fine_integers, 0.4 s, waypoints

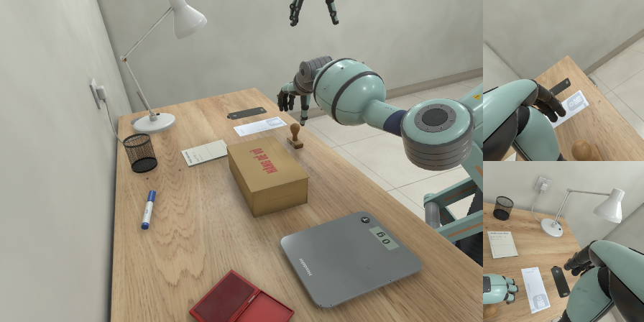R 583 43 359, 0 0 -100, 100 0 0, 96, tips 15 -12 123, 21 106 124, 4 106 125, -13 107 122. L 609 126 111, 12 -13 -98, -69 70 -18, 72, tips 15 -3 124, 21 -90 125, 4 -90 125, -12 -91 122. Camera 350 948 497, 42 -73 -53, -89 -44 -10
58291,4294,35892,22223,22203,-18,9600,1492,-1201,12307,2112,10563,12425,394,10631,12533,-1256,10666,12163,60926,12627,11081,-11666,28347,-2615,7171,1531,-340,12401,2090,-8999,12509,412,-9024,12523,-1236,-9094,12156

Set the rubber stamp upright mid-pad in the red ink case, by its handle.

58263,4319,35917,22220,22201,-7,9600,1492,-1200,12307,2113,10562,12425,393,10631,12533,-1256,10666,12164,60902,12587,9651,-11721,28312,-2646,6418,1531,-890,12401,2090,-8549,12509,412,-8674,12523,-1236,-8744,12156
